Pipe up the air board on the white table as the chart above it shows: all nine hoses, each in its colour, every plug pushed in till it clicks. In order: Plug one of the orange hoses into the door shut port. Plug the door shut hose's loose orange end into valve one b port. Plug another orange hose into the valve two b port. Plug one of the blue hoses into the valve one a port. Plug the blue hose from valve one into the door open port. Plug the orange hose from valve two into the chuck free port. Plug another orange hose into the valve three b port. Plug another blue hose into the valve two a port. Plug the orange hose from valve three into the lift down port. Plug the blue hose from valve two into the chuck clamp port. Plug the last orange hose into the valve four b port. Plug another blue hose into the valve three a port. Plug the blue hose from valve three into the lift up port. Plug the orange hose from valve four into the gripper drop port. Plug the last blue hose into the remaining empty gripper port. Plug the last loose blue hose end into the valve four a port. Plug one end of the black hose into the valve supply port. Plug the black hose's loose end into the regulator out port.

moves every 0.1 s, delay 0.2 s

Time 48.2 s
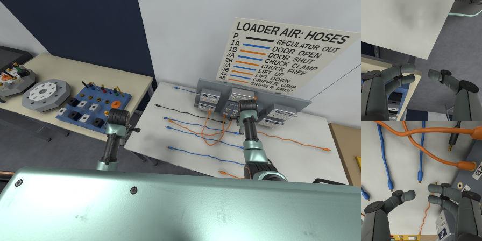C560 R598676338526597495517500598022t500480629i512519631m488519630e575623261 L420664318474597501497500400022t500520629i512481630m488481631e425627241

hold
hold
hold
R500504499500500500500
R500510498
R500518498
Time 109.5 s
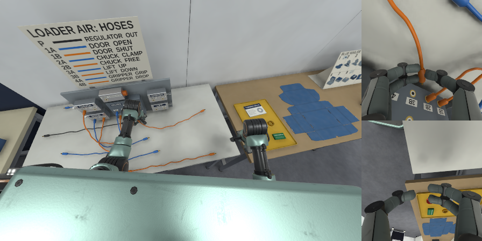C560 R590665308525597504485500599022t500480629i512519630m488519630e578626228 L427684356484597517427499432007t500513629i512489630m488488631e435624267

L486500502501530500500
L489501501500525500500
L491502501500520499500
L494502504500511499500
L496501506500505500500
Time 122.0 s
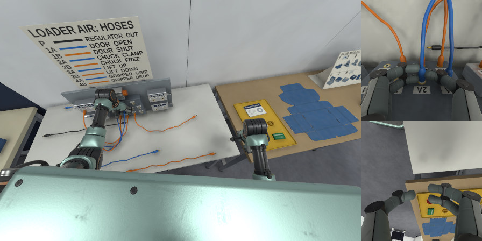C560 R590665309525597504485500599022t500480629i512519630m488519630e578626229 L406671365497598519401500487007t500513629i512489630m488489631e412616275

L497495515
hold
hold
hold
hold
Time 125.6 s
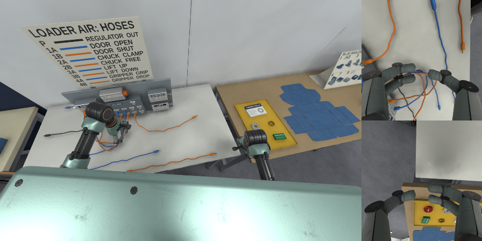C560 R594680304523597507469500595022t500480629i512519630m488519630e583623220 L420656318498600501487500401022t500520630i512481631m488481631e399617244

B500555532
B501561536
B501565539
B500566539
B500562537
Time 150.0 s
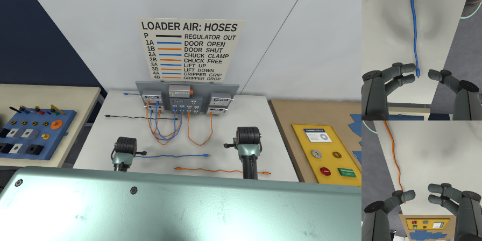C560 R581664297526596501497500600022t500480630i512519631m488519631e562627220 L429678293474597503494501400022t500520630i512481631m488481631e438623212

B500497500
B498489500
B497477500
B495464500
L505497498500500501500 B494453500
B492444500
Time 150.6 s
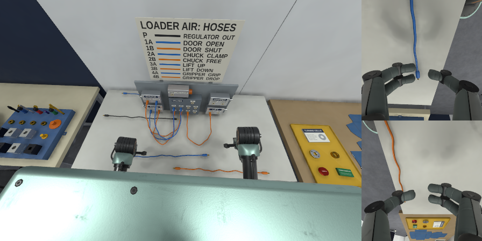C560 R582664297527596500497500600022t500480630i512519631m488519631e565627219 L430678293475597502493501400022t500520630i512481631m488481631e441623212

B491438500
B491435500
B491433500
B491435500
B491437500
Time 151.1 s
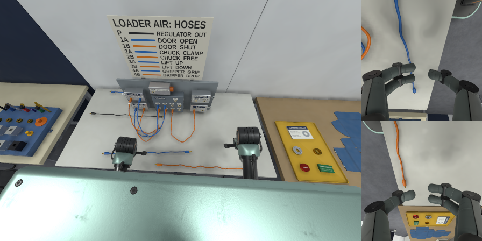C560 R581664297526596500497500600022t500480630i512519631m488519631e562627220 L428678293474597502494501400022t500520630i512481631m488481631e438623213

B493444500
B494451500
B495464500
B496476500
B498488500
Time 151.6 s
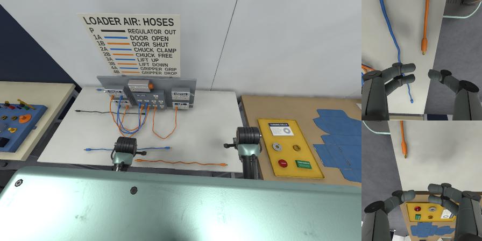C560 R580664297526597501497500600022t500480630i512519631m488519631e561627220 L428678293474596502493501400022t500520630i512481631m488481631e437623213

L496501500
hold
hold
hold
hold
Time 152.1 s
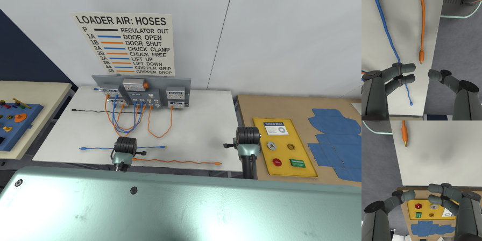C560 R581664297526596501497500600022t500480630i512519631m488519631e562627220 L428678293474597502493501400022t500520630i512481631m488481631e438623213

hold
hold
hold
L499504500
L499510499500499499500
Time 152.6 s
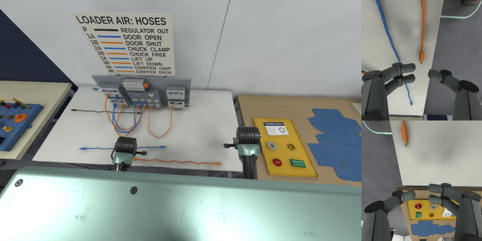C560 R581664297526596501497500600022t500480630i512519631m488519631e562627220 L428678293474597502493501400022t500520630i512481631m488481631e438623213

L500518499
L499524499499499499500
L499526500
L499524500500499500500
L500520499
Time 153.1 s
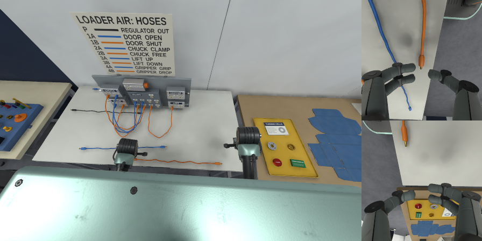C560 R581664297526596501497500600022t500480630i512519631m488519631e562627220 L428685293475597501495500400022t500520630i512481631m488481631e437623213

L501516499
L500510499
L500506500
hold
hold
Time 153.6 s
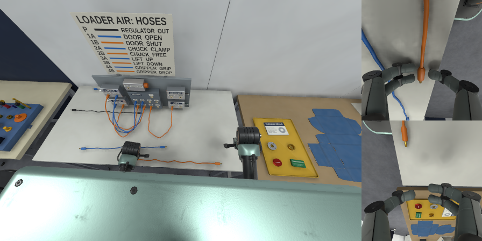C560 R581664297526596500497500600022t500480630i512519631m488519631e562627220 L428695293475597501496500400022t500520630i512481630m488481631e438624215

hold
L501501498t500496500i500503501m500505500
L502501498
L502501498t500496500i500504501m500505500
Lt500496500i500503502m500505500
Li500503502m500505500
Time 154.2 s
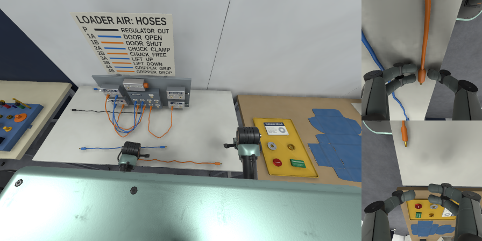C560 R581664297526596500497500600022t500480630i512519631m488519631e562627220 L429695294475597501496500400017t500518630i512484629m488484631e438624215

Lt500497500i500503502m500505500
Lt500502499i500504501m500500499
L500501498i500504501m500499499
Li500504501
Lt500495498i500501500m500504499
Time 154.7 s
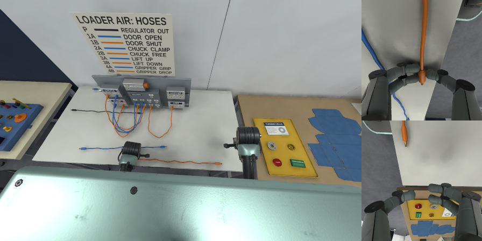C560 R581664297526596500497500600022t500480630i512519631m488519631e562627220 L429695294475597501496500400010t500515630i512489630m488488631e438624215

Lt500487494i500506497m500510496
L500500498t500481489i500510493m500515492
L500495498t500481487i500513492m500516491
L500489500500501500500
L503483508500505500500t500484490i500511494m500514492
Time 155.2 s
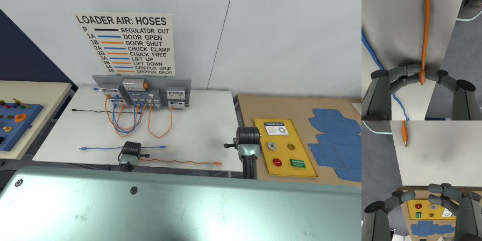C560 R581664297526596500497500600022t500480630i512519631m488519631e562627220 L429695293475597501496500400007t500514629i512491629m488488630e438624215

L506479517500511499500t500487492i500510495m500513494
L511479531500519499500t500486492
L515481542500527499500m500513493
L518482547500531498500
L518481548501532497500
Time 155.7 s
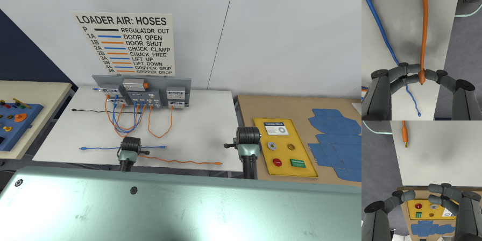C560 R581664297526596501497500600022t500480630i512519631m488519631e562627220 L431687301477597505480500402007t500513629i512491630m488488631e441625219

L518481548501532497500t500485490i500511493m500514492
L518480549501533497500
L519481548501533497500t500486491i500511494
L518482548501532497500
L518485548500532497500
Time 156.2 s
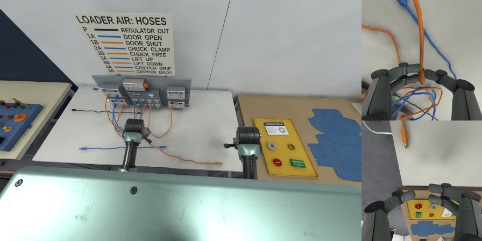C560 R581664297526596501497500600022t500480630i512519631m488519631e562627219 L441678326487598516430503428006t500513630i512491630m488488631e445628237

L519487550500533497500
L518495549500532499500t500485490
L517503550501531500500t500483488i500513492m500516491
L515516546501526502500t500482487i500514491m500517490
L511525540502520504500t500481486i500515490m500518489
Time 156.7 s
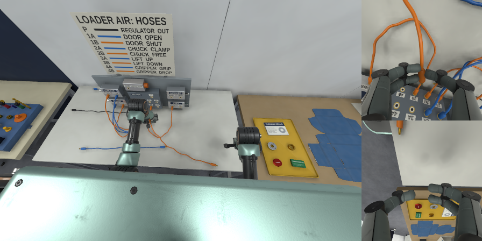C560 R581664297526596500497500600022t500480630i512519631m488519631e562627219 L451672352502598519403506478006t500513630i512491630m488488631e446626262

L508528532502513504500
L504525524502507503500
L502516516502502502500
L500507510
L500501505
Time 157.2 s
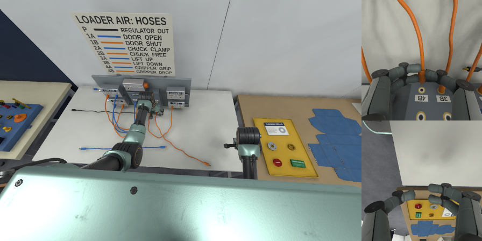C560 R581664296526596500497500600022t500480630i512519631m488519631e562627219 L457683372503598520401501511006t500513630i512491630m488488631e448618281

L500499501501500500500t500484489i500512493m500516491
Lt500486491i500511494m500514493
hold
hold
L500498500501500500500
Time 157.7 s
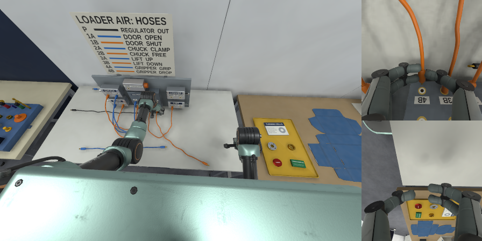C560 R581664296526596500497500600022t500480630i512519631m488519631e562627219 L457685375502598521401500511006t500513630i512491630m488488631e448616284

L500496501502500500500
L500495502503500500500
L500495503
L500496503502501500500
L500497504
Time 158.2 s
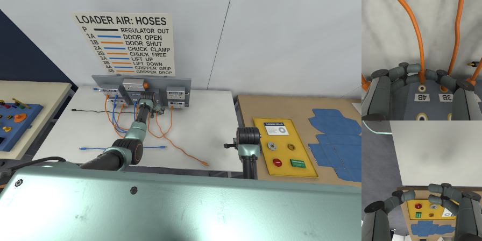C560 R581664296526596500497500600022t500480630i512519631m488519631e562627219 L457684376502597523401500511006t500513630i512491631m488489632e449616283

L499499505
L500499506
L500499505
L500498504
L500498505
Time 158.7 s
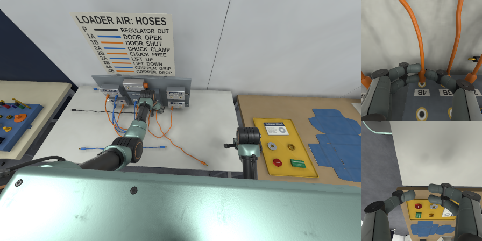C560 R581664296526596500497500600022t500480630i512519631m488519631e562627219 L457683379502597525401500512006t500513630i512491631m488489632e448615285

L500497506t500483489i500513493m500515491
L500497508t500482487i500514491m500517489
L500496509t500480485i500515490m500518488
L500496509
L500496510
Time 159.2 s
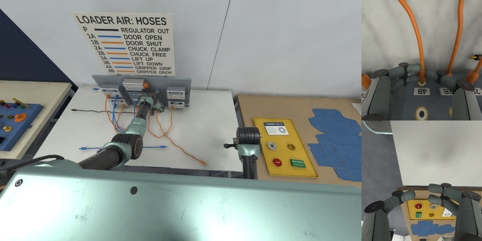C560 R581664297526596501497500600022t500480630i512519631m488519631e562627219 L458683381503597525401500512006t500513630i512491631m488489632e448613289

L501495512
L501495514
L500495514
L500495511
hold
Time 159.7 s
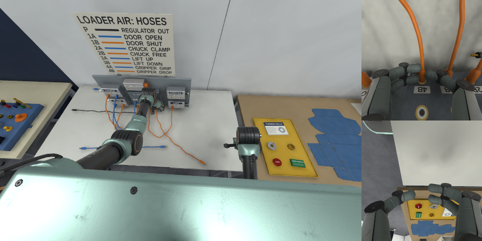C560 R581664297526596501497500600022t500480630i512519631m488519631e562627220 L458684383502597524401500512006t500513630i512491630m488489632e449611293

hold
L500494507t500482487i500513491m500516490
L500494504t500491494i500504496m500507495
L500494503t500503498i500494499m500496498
L500494502t500507500i500490500m500492499
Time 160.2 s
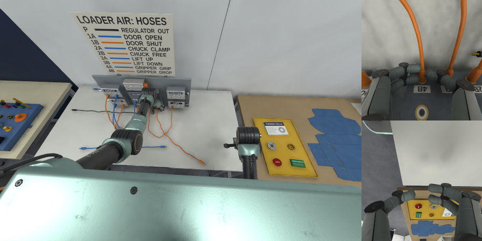C560 R581664297526596501497500600022t500480630i512519631m488519631e562627220 L458684383502597524401500512006t500513630i512491631m488489631e449611292

Lt500508500i500490501m500492500
L500497497i500493501
L500494495t500502500i500498500m500498500
L499489492500499500500
L496480488500498500500
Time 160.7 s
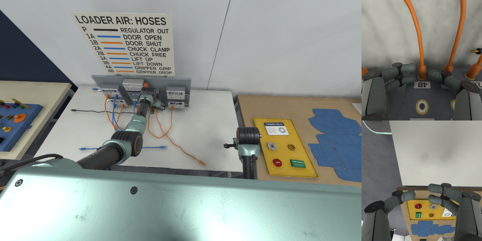C560 R581664296526596500497500600022t500480630i512519631m488519631e562627219 L458682383503597525401500512023t500521629i512481631m488481631e448612290

L491473482500496500500
L479467475500491500500
L468467468500485500500
L460469466499482500500
L455472465499480499500
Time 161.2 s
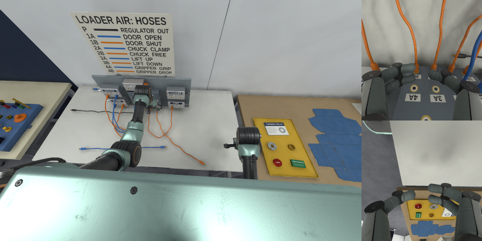C560 R581664296526596500497500600022t500480630i512519631m488519631e562627219 L451670374500597526400500502022t500520629i512481631m488481630e447618281

L452476465499479499500
L451481466500478500500
L449484466500478500500
L447487466500478500500
L446492466500478500500
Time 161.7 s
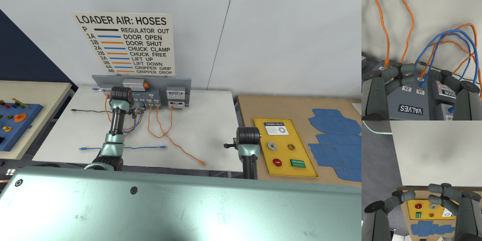C560 R581664297526596500497500600022t500480630i512519631m488519631e562627219 L428657357492597525406501466022t500520629i512481631m488481630e430623268

L446496467500478499500
L445500468500478499500
L446504469500478500500
L446508470500478500500
L447510471500478500500
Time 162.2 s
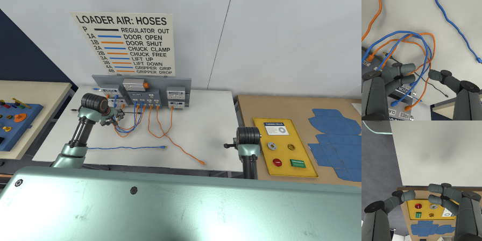C560 R581664297526596500497500600022t500480630i512519631m488519631e563627219 L400655340484597520426501432022t500520629i512481631m488481630e398614253

L445512472500478500500
L447514473500478500500
L446516474499477500500
L446517474499477501500
L447518474500478501500
